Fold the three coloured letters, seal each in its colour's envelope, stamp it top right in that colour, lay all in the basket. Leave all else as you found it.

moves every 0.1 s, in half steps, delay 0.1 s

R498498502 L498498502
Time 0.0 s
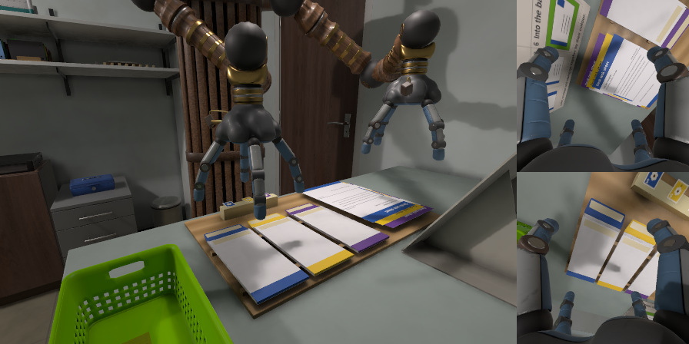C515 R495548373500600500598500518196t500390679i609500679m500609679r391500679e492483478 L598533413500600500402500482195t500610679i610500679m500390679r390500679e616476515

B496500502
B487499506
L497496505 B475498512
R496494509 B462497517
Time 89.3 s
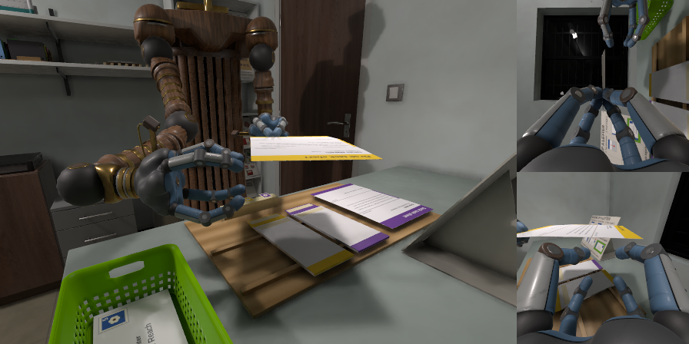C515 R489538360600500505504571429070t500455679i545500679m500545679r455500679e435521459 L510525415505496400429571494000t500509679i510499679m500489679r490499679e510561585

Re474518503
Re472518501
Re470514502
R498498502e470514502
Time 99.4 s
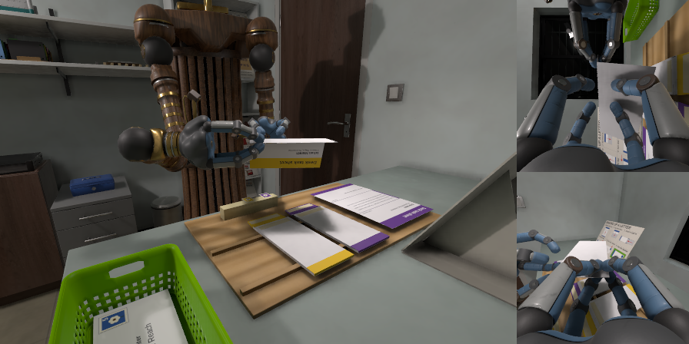C515 R500526393600501505503567426003t500489677i510499675m501511676r491500676e422548491 L509529424505499400429570496049t500535679i535500679m500465679r466500678e512560594

L500486465
Rt500512493i489501494r519496487 L501492484
L500494498
Lr499500501
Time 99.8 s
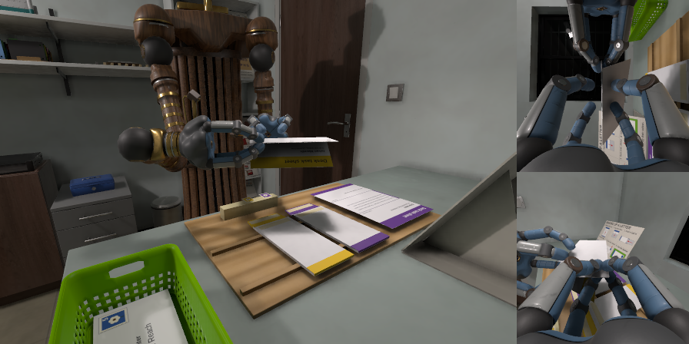C515 R500526393600501505503567426004t500488677i510499675m501511677r490500676e422548491 L509527415505500400429570496050t500535679i535500679m500465679r466500678e510561584

L498498502
hold
L500498502502500500500t500498500i497500500m500502500
L500496500510500500500t500495500i495500500m500505500
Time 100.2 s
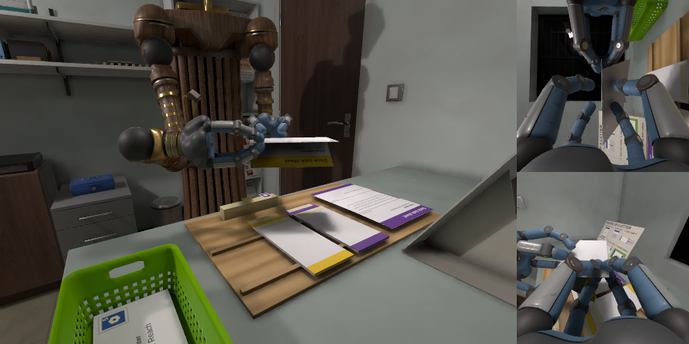C515 R500526394600501505503567426004t500488678i510499675m501511677r490500676e422548491 L509526415505500400429570496050t500535679i535500679m500465679r465500679e510561584

Rt501513491i490502494m502490494r519496486 L500496500518500501500
L500496500521500502500t500495500i495500500m500505500
L500496502519502503500t500501500i495500500m500505500
Li495500500m500505500
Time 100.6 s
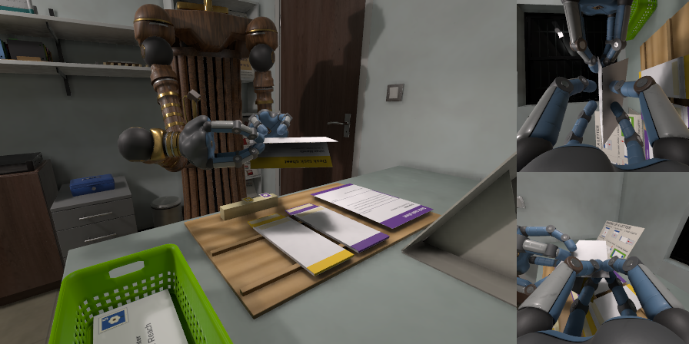C515 R500526394600501505503567426004t500489677i510500675m501512677r490500676e422548491 L509526415505511401429570504040t500530679i530500679m500470679r465500679e509561580

Lt500502500i495500500m500505500
L500498502i495500500m500505500
Li495500500m500505500
Li494500500m500505500
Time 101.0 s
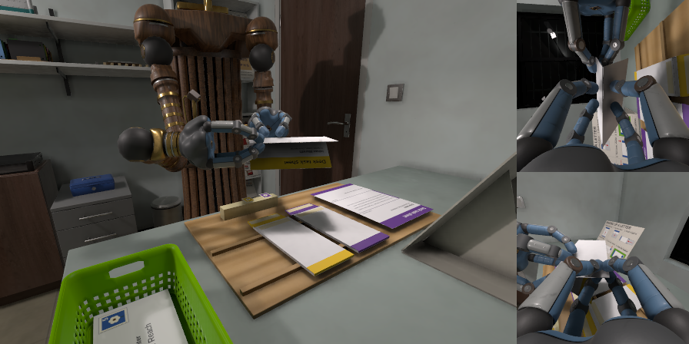C515 R500525394600501505503567426004t500489677i510500675m501512677r490500676e422548491 L509526415504516401428569508036t500532679i524500679m500476679r464500679e508561579

Rt501513492i490501495m502490495r520495486 Li494500500m500505500
Li494500500m500506500
Rt501514491m502491495 Li494500500m500506500
Li494500499m500506499
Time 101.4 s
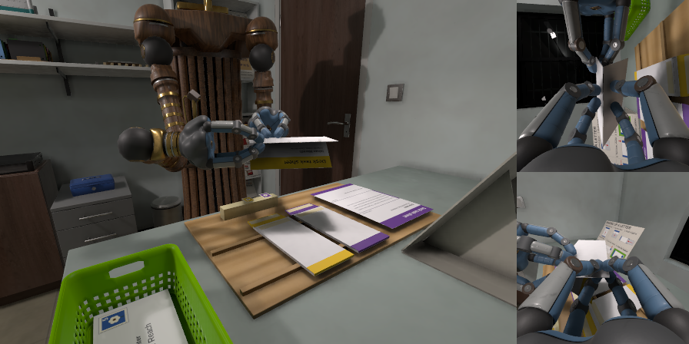C515 R500526394600501505503567426004t500489677i510500675m501512677r490500676e422548491 L509526415504516401428569508030t500532679i518500680m500482679r464500679e508561579

Li498500499m500506499
Lm500506499
Lt500499500i497500499m500502499r503500499
Rt501516490i488502493m501488494r522495484 Lt500493497i489500494m500509494r511500495
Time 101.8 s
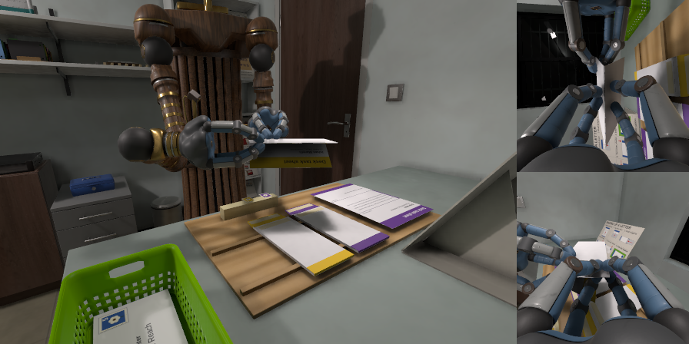C515 R500526394600501505503567426004t500489677i510499676m501512677r490500676e422548491 L509526415504515401428569508025t500532679i514500679m500487679r464500679e508561579

Rt501518488i485502491m501486492r525495481 Lt500490496i485500492m500512492r515500494
Rt501520486i482502489m501483490r527495479 Lt500491496i485500492m500513492r514500494
Rt501519486 Lt500492496i485499491m501514491r512499495
Rt501519486i484502490r527494479 Lt500491495i482499489m501517489r513498494
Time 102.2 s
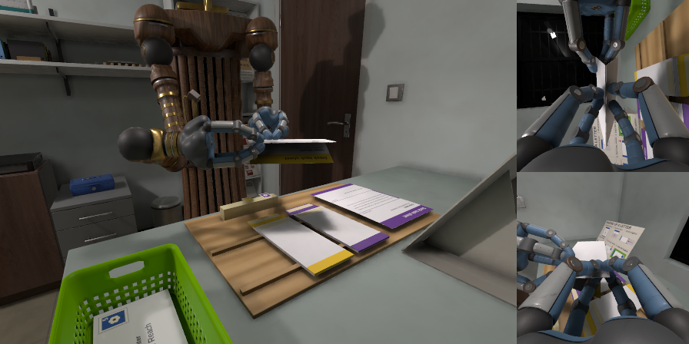C515 R500526394600501505503567426003t500489677i510500675m501511677r491501676e422548491 L509526415504515401428569508016t500526677i510501677m499490677r473502676e508561578

Rt501513492i489501494m501489494r519496487 Lr512497494
Rt500503499i497500499m500497499r505499498 Lt500491496i482499488m501518488
Rt500499500i501500500m500501500r499500500 Lr511496494
Rt500499500i501500500m500501500r499500500 Lt500490495i479500486m501521486r514496493
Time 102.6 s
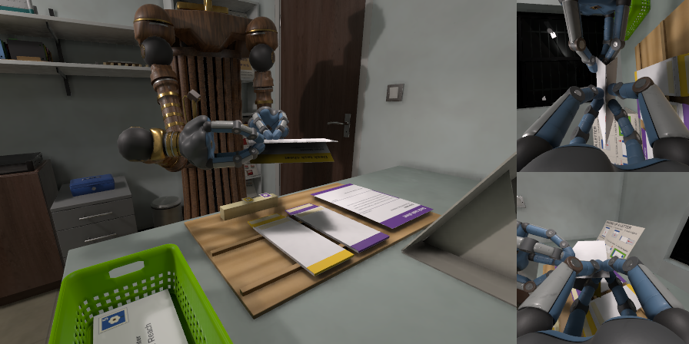C515 R500526394600501505503567426004t500489677i511499676m500512678r490501676e422548491 L509526415504515401428569508015t500524676i509500677m499490677r475503675e508561578

Rt500499499i502500499m500501499r498500499 Lt500488493i477500483m501524483r516496491
Rt500498499i503500500m500502499r498499499 Lt500487492i475500482m501525482r518496490
Rt500493500i508500501m500507500r492499500 Lt500487493r518497490
Rt500487501i515500503m500515501r482499502
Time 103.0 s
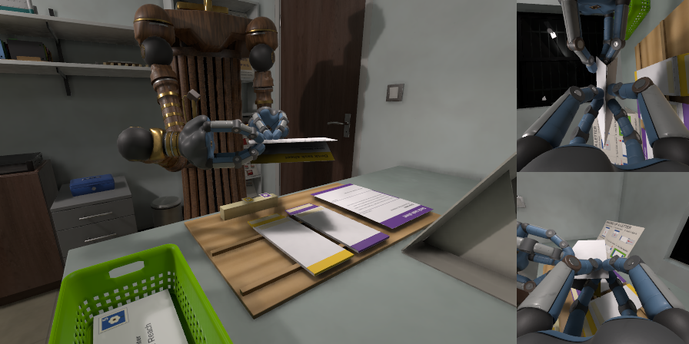C515 R499526393600501505503567426009t500486677i513499675m500515678r488501676e422548491 L509526415504515401428569508014t500524676i509500677m499490677r477503675e508561579

Rt500486501i515501502m500517501r477498502
Rt500490501i511501502m500511501r477497503
Rm500504501r478495504 Lr513496492
Ri503500501r481495504
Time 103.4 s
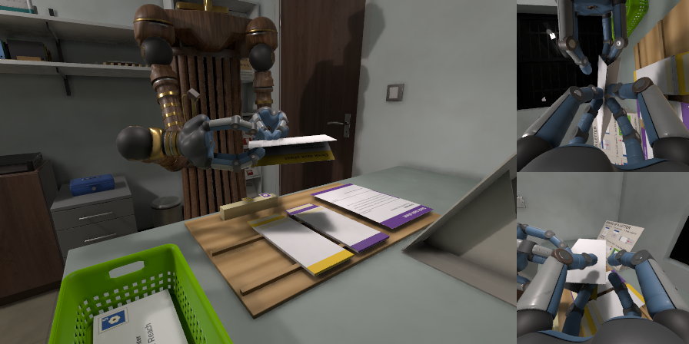C515 R499525393600501505503567426040t500471678i528500678m500530678r475503675e422548491 L509527416504516401429570509015t500524676i510500677m501489677r482504672e508561579

R501502504r484494504 L499494496498498502500
R495504495r486494504
R487504484r487494504
R477506474502500500500r490496504
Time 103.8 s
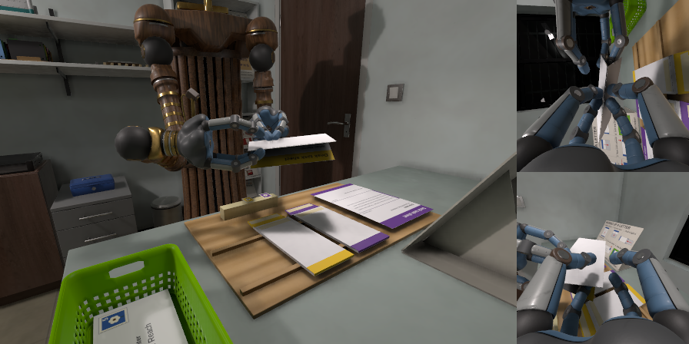C515 R499525392600501505503567426042t500470679i530500679m500531679r466500678e422547490 L509527416504517402429570510015t500523676i510500678m501489677r483504672e508561579

R468506469502498500500r494499503 Lr510496494
R459506479502492500500r499501501
R455504496502484500500r503502500 L498496502t500490494m502524483
R457504520506478499500r505503499 Lm502524483
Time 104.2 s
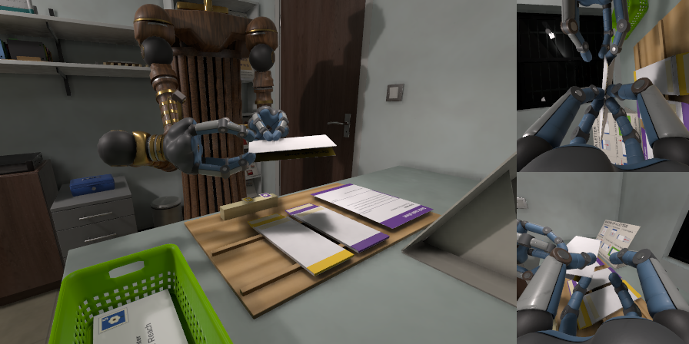C515 R492526386600501509506568427042t500470679i530500679m500531679r458495681e422544483 L509527415504517401429570509011t500521675i508502676m498491676r483504671e508561578

R467506541510476500500r507503499 Lt500497498i483497488m504517488r505495497
R489508549518480501500r508503498 Lt500499500i486497491m504514491r502495500
R507510546527488501500r507502498e488510512
R511508539525492501500e486512515 Lr502494499
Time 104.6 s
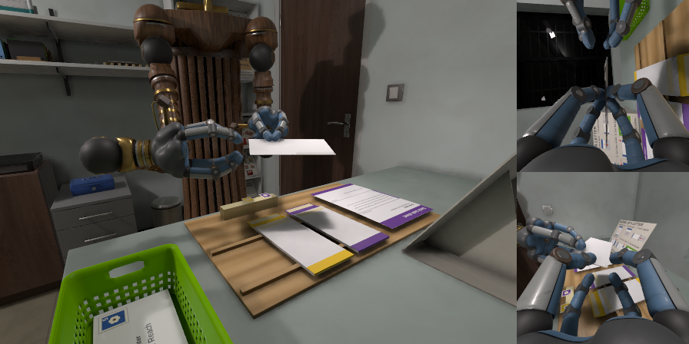C515 R485528393597499524517574435042t500470679i530500679m500531679r465499680e420543480 L509526415504516401428569508008t500520674i506503675m496493675r484505671e508561578

R508506529518494501500
R505502515
R501500506502498500500
hold
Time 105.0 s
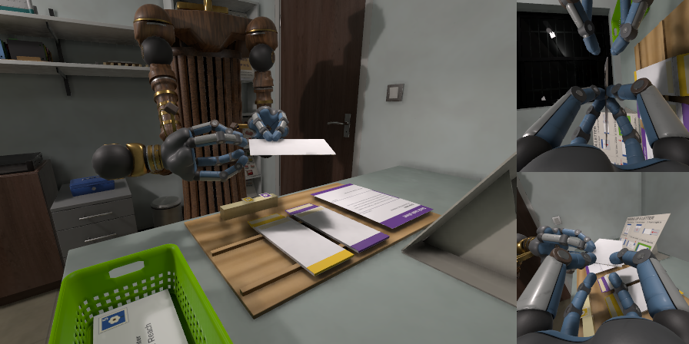C515 R487530399596496527519583447042t500470679i530500679m500531679r469500679e418546484 L509526415504516401428569508008t500520674i507503676m496493676r484504671e508561578

hold
R512500508505496503500t500503500i497500500m500496500r504500500
R525502514507492507500t500504500i496500500m500495500r505500500
R536500516505494505500t500504500i495500500m500494500r505500500
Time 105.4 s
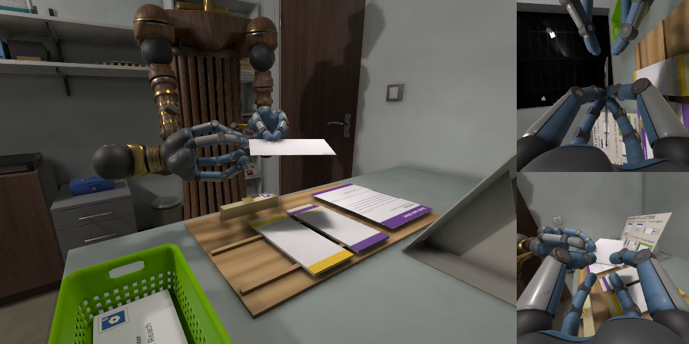C515 R488530400596496529519584449040t500470679i530500679m500530679r469500679e418545483 L509526415504516401428569508008t500520674i507503676m496493676r484504671e508561578

R540498517t500504500i495500500m500494500r505500500
R534498516t500504500i495500500m500494500r505500500 Lr503494499
R525498512t500504500i495500500m500494500r505500500
R511498506t500505500i495500500m500494500r506500500
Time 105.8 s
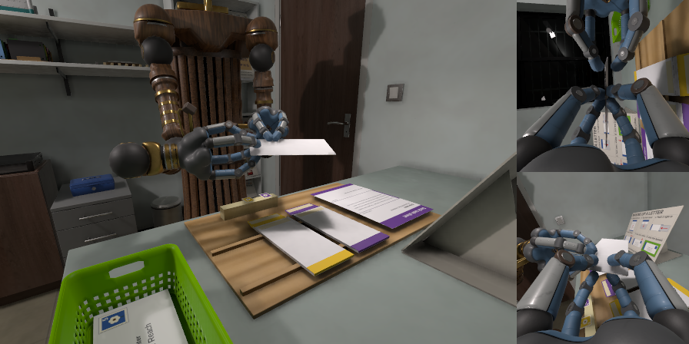C515 R496530403595497532519586452028t500476679i524500679m500523679r475500679e421545484 L509526415505516401428569508008t500520674i507503676m496493676r484504671e508561578

R503498504t500505500i495500500m500494499r506500500 Lr503493498
Rt500505500i495500500m500494499r506500500
Rt500505500i495500500m500494500r506500500
Rt500505500i494500500m500495500r506500500
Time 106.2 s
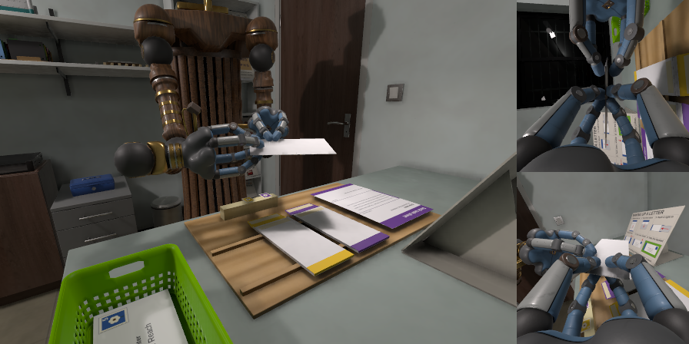C515 R498530403595497531518585451015t500482679i519500679m500516679r482500679e421545484 L509526415504516401428569508008t500520674i507503676m496493676r484504671e508561578

Rt500505500i494500500m500495500r506500499
Rt500503500i494500499r507500499
Rt500501499i497500498m500497498r503500498
Rt500508495i487500492m500486492r513500492
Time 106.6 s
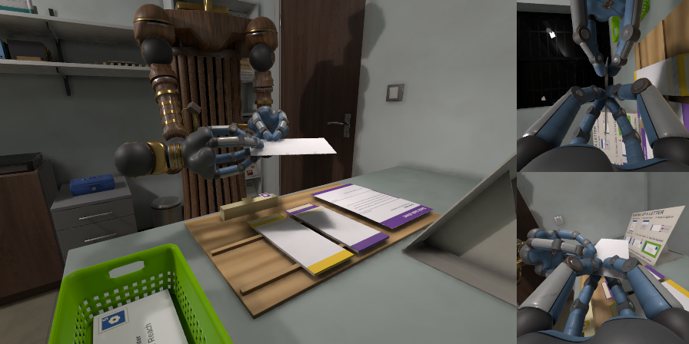C515 R498530403595497531518585451007t500486680i514500680m500513680r487500680e421545484 L509526415505516401428569508008t500520674i507503676m496493676r484504671e508561578

Rt500515490i478501485m500476484r523500484
Rt500520487i472501480m500470479r529500480 Lt499499499
Lt499499499
Ri474502482m500472480 Li489498493m503511493r503496499
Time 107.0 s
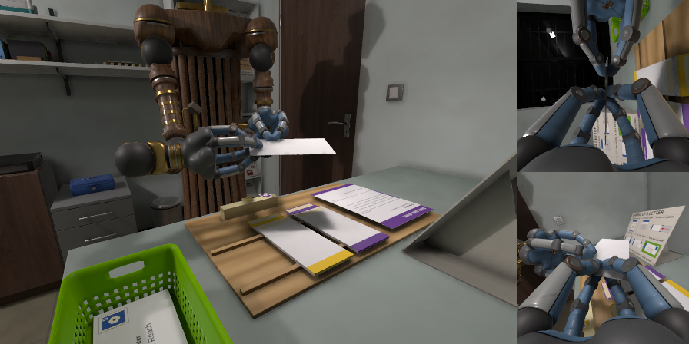C515 R498530404595497531518585451003t500488678i511499678m500510678r489500678e421545484 L509526415504516401428569508008t500520674i507503676m497493676r484504671e508561578

Rt500518489 Lt500499500i496499498m501504498r501498500
Lt500500501i501500500m500499500r499500500
Lt500501500i501500500m500499500r498500500
Lt500502500i501500499m500499499
hold
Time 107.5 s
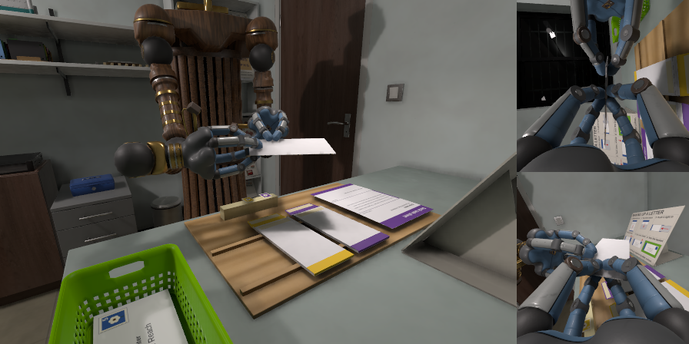C515 R498530403595497531518585451002t500488678i511499678m500510678r489500678e421545484 L509526415504516401428569508011t500521675i509503677m497490677r483505671e508561578

L499498504
L498498521
L497496537
L499484549
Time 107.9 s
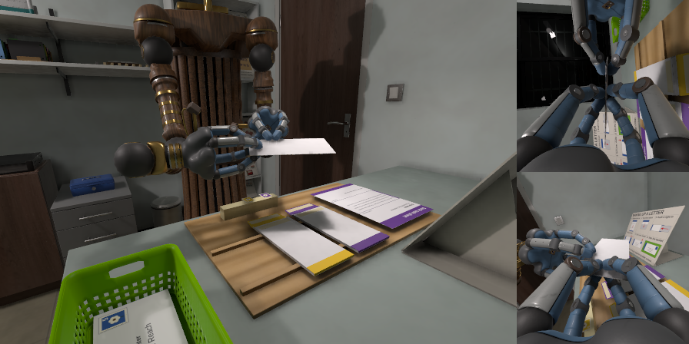C515 R498530403595497531518586452002t500488678i511499678m500510678r489500678e421545484 L509526417505516401428569508014t500523675i509503676m496490676r482505671e509561580

R498500502 L503466548502500502500i502499500m501498500r498499501
R494518503500504502500 L512440522506500501500t500502502i510498502m502490502r494497504
R491540504499508504500i475503483 L522426486511498504500t500502503i515498503m503486503r493497506
R483558509499516504500 L529460450520496508500t500502503i514498503m502487503r494497506
